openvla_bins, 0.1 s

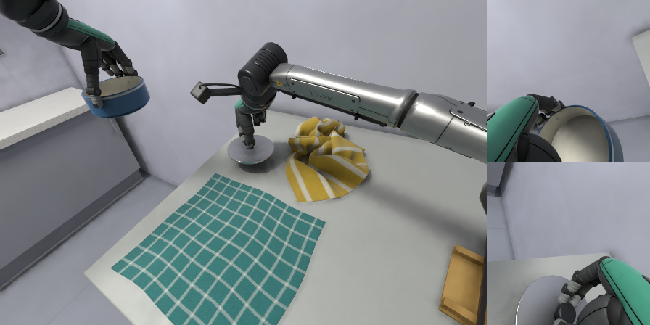R 10 -56 535, 9 76 64, -21 -62 76, 18, tips 15 28 124, 23 59 125, 6 63 125, -10 43 56, -22 42 51. L -262 -153 448, 8 76 64, -13 65 -75, 96, tips 16 19 120, 21 -110 122, 4 -109 124, -13 -106 122, -28 -102 103. Base. Head 20 26. Camera 369, -9 -76 -64

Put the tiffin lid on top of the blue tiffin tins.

128 128 128 128 128 128 8 128 128 128 128 128 128 128 128 128 128 128 128 128 128 128 128 128 128 128 128 128 255 128 128 128 128 128 128 128 128 128 128 128 128 128 128 128 128 128 128 128 128
